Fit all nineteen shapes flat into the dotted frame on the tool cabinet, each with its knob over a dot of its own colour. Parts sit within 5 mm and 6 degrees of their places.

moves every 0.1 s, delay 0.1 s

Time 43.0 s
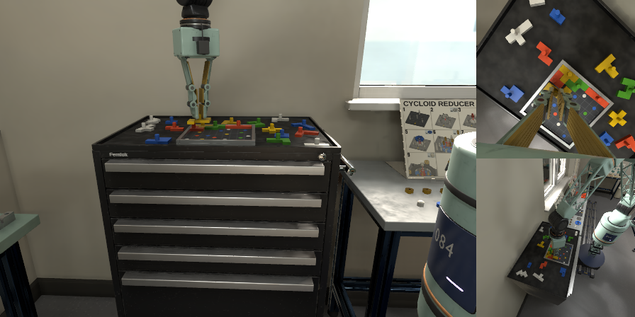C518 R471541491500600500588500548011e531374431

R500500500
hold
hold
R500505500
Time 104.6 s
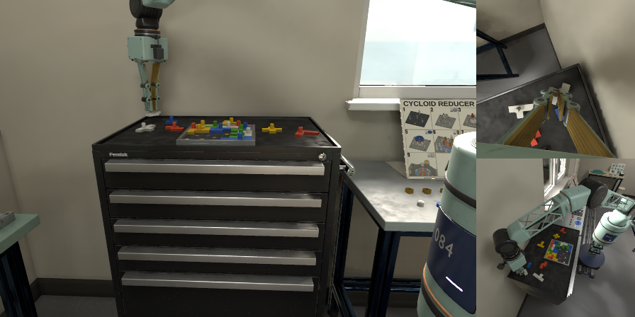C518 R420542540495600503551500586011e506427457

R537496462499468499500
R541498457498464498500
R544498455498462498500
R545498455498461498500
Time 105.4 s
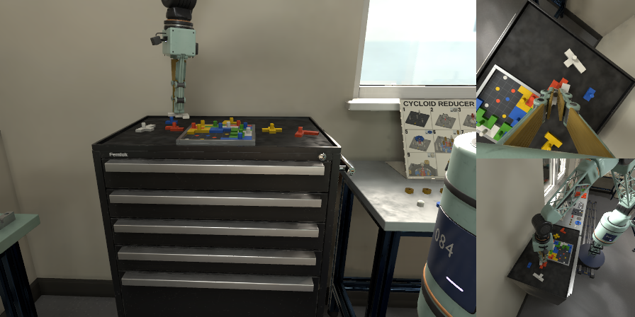C518 R454540506493600500453497588011e525384439

R547499453498459497500
R547499454498459497500
R545500455498460497500
R543501457498461497500
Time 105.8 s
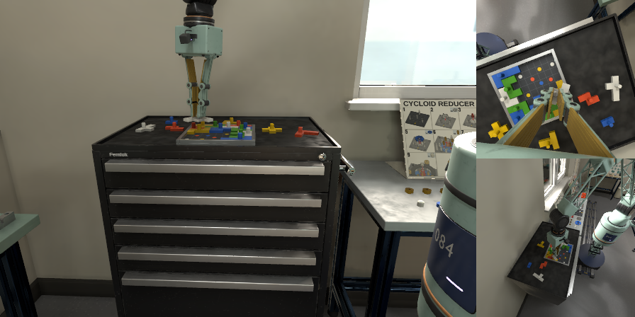C518 R473540486495600498411497546011e535370430

R537503463498467497500
R530504470498474497500
R519504480498482497500
R511503489498489497500
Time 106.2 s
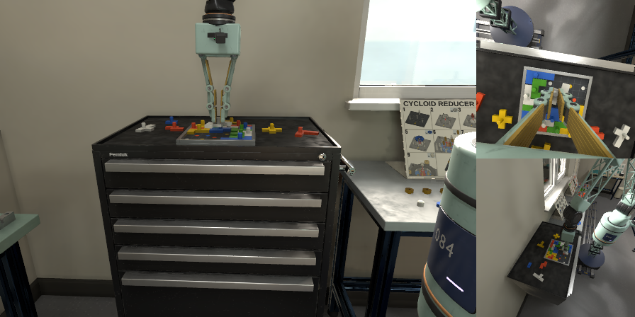C518 R489540470498600497400498500011e541362423

R504502496
R501501499499499499500
hold
hold
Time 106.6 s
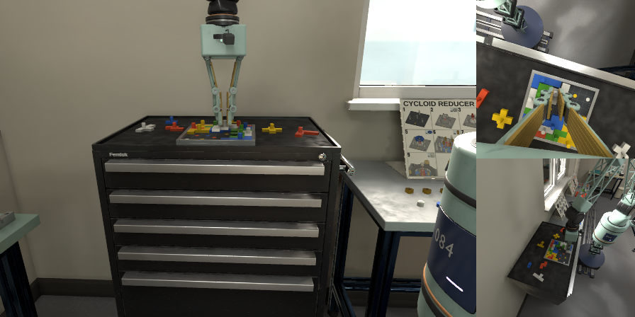C518 R492541467501600495401500490011e541361422

R499500501
hold
hold
R499500501
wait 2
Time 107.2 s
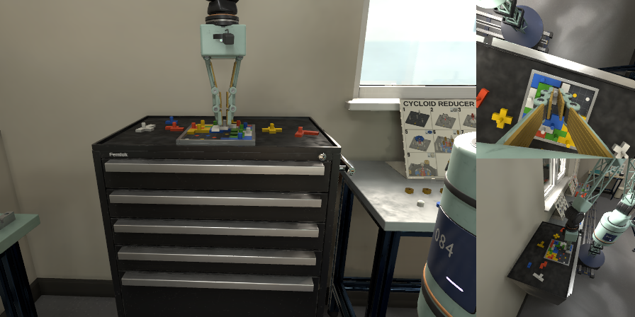C518 R492541467501600495401500490011e541362422

R500501500
R500505500
R500511500
R500512500
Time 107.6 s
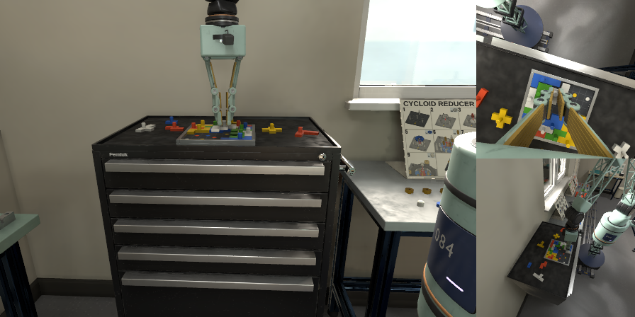C518 R492542467501600495401500490011e540362423

R500510500
R500505499
hold
hold
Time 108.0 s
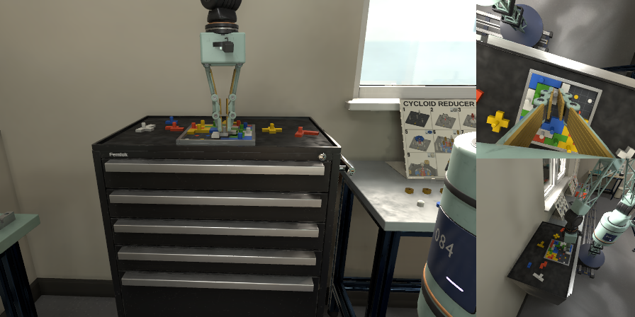C518 R492546467501600495401500490011e538364424

hold
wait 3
R501500500
hold
hold
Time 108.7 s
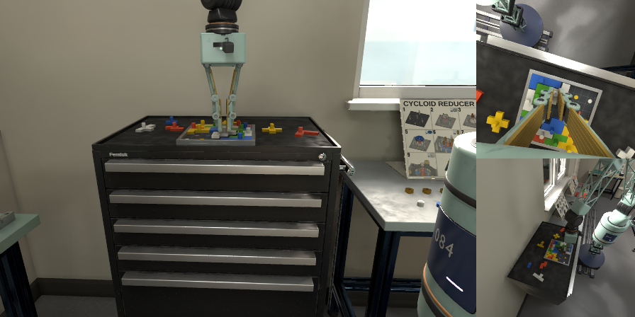C518 R492546467501600495401500490011e538364424

hold
R500503500
R500505500
R501507499
R502506499
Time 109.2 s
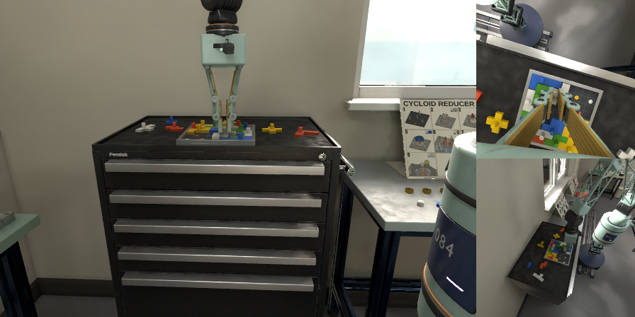C518 R492547467501600495401500490011e538365425

R501504499
hold
hold
hold
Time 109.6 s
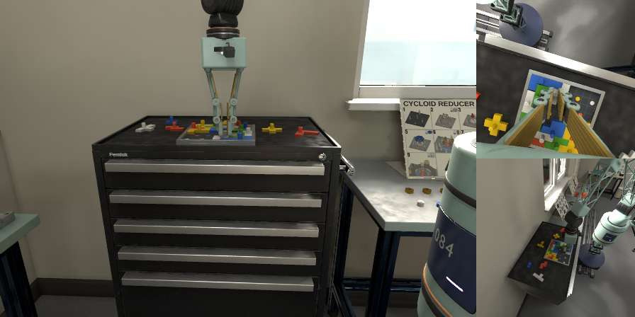C518 R492549467501600495401500490011e537366426

R500500500500500500510
R500500500500500500509
hold
hold
hold
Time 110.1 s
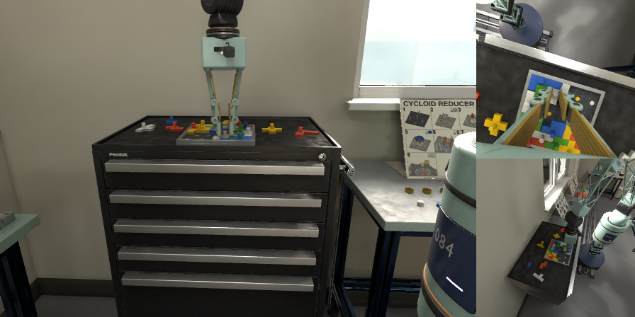C518 R492549467501600495401500490021e537366425

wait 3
R500491500
R501483501500501500509
R507482505500505500500
R514489513500510500500
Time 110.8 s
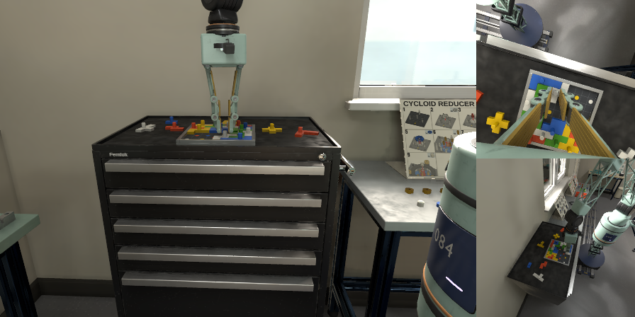C518 R492546467501600495400500490021e539364424

R525495524501518500500
R535496533501527500500
R544497541501533500500
R548499546502536499500
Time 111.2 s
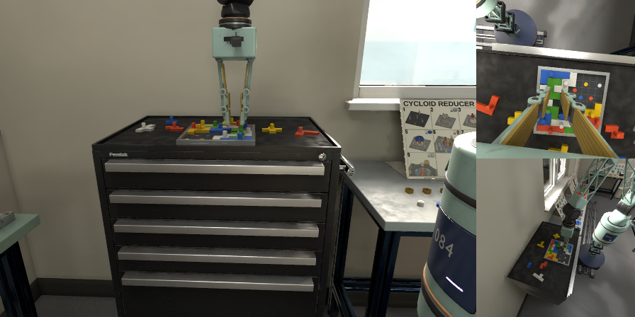C518 R502542476499600496401500515030e547361427

R548501545502536498500
R545503542502534498500
R538506535502528497500
R529508527502522497500
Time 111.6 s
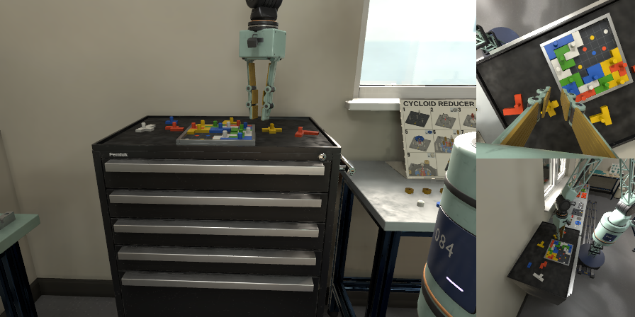C518 R521542494498600498421500562030e559362437

R517507516503514497500
R510505509502507498500
R504502503
hold
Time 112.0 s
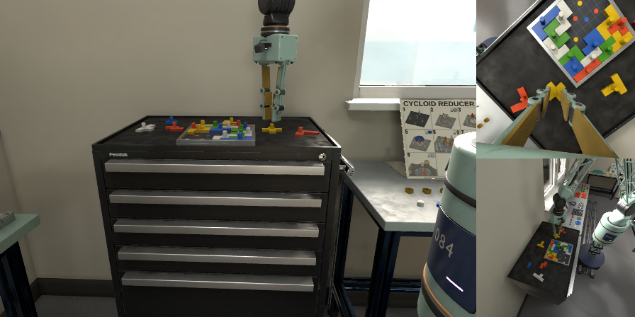C518 R530545502499600499438500578030e563364443

R499500500501500499500
hold
R500500500
R500501500
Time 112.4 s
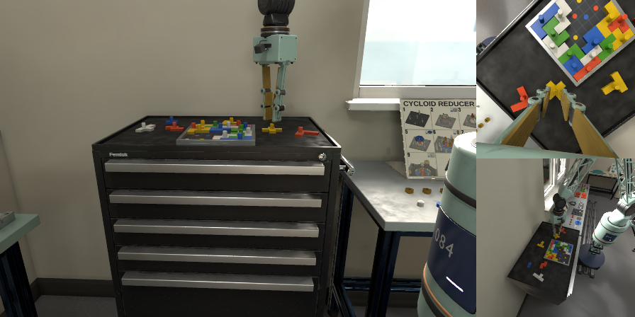C518 R530545502500600500438500578030e563364443

R500506500
R500512500
R500515500
R500513500
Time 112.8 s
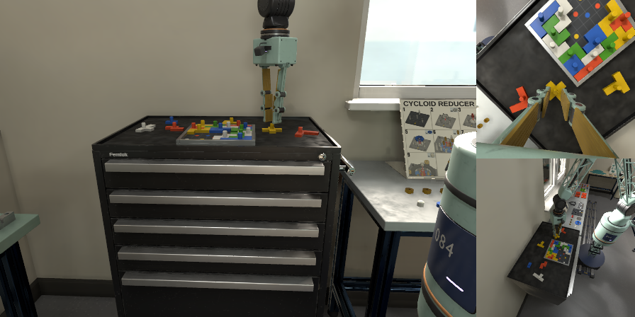C518 R530548502500600500438500578030e562365444

R500508500
hold
hold
R500500500500500500470
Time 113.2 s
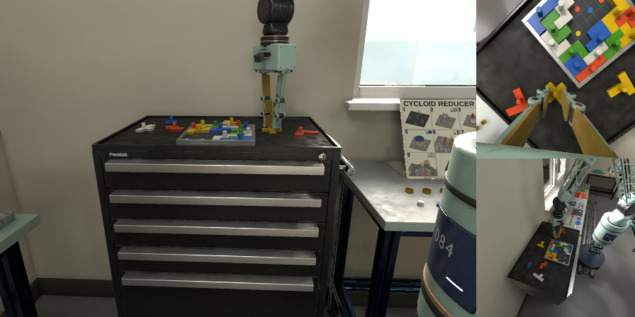C518 R530551502500600500438500578030e561368446

hold
hold
hold
hold
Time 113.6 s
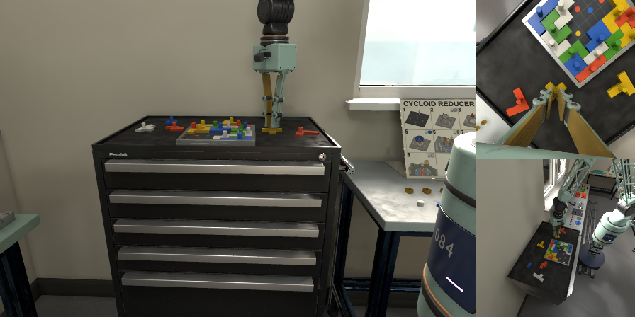C518 R530551502500600500438500578012e561368446

hold
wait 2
R500489500
R499478499
R492473495
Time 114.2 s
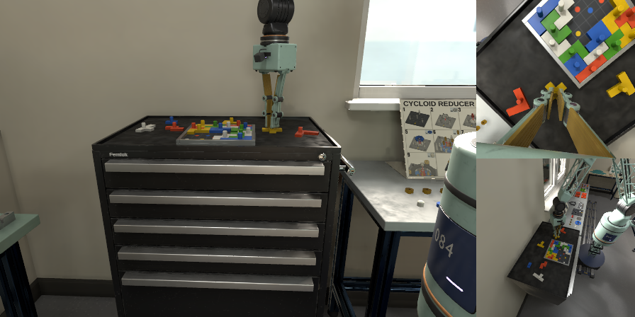C518 R530550502500600500438500578011e561367445

R481477491500500500500
R465485484
R452492476
R442499472500501500500
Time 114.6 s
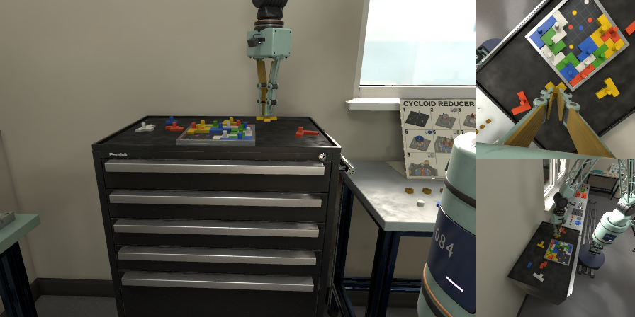C518 R523540499500600500438500579011e560362437

R440501470
R449503474
R461505481
R476504488
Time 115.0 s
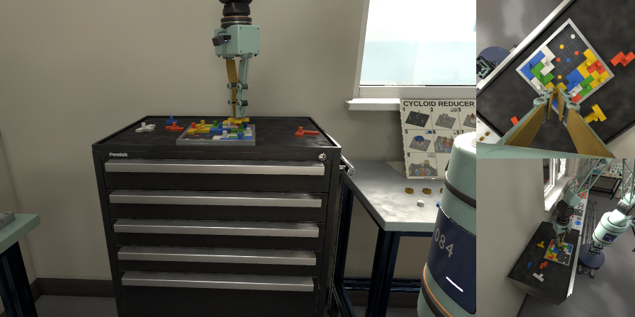C518 R500540487502600501439500579011e546363430

R487502494
hold
R499501500
hold
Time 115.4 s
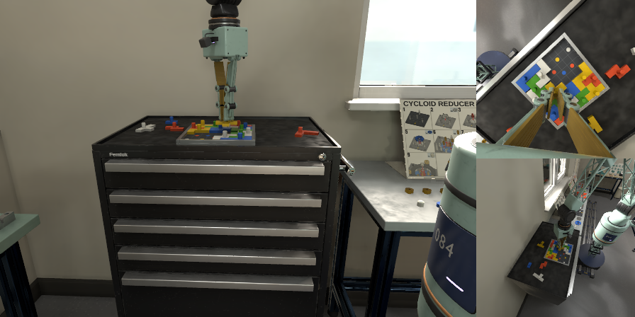C518 R493541484501600501439500579011e542365429

R500500500
R500501500
R500506500
R500512500
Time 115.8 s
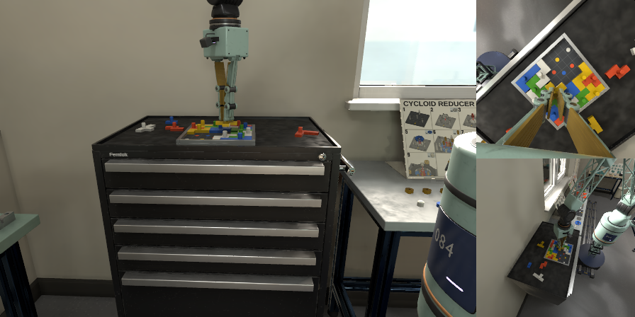C518 R493542484500600500439500579011e542365429

R500515500
R500514500
R500510500
R501506501
